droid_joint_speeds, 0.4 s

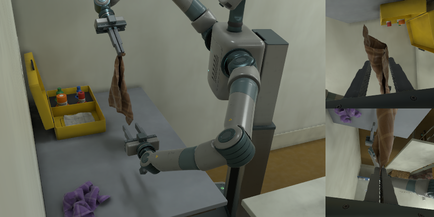R joints 138 15 -143 91 -155 -60 -102, 556 58 499, -28 77 -57, -94 -34 0, 3. L joints 69 72 -105 108 17 42 -136, 521 219 222, 26 -97 -3, 97 26 0, 43. Torso joints 763. Base. Camera 572 1495 1045, -12 -86 -49, -99 12 4

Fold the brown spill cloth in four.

[0.00, 0.00, 0.00, 0.00, 0.00, 0.00, 0.00, 0.97, 0.11, -0.15, 0.00, 0.06, 0.12, -0.21, 0.01, 0.72, -0.002, 0.000, 0.000, 0.000]
